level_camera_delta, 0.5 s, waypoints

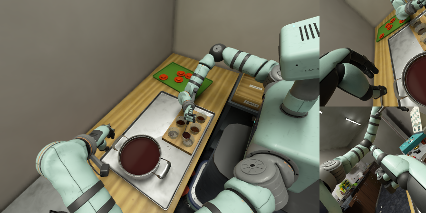R 169 552 383, 63 -14 -77, -78 -13 -61, 0, tips 54 80 67, 19 38 47, 4 38 45. L -179 464 244, -1 98 18, -18 17 -97, 27, tips 12 -19 105, 17 -58 105, 4 -59 105. Base. Camera 772, -1 76 65, 100 2 0

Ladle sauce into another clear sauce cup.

R542528493507499542500t500500500i500502500m500502500 L500500500500500500499t500500500i499500500m500500500 B500500500
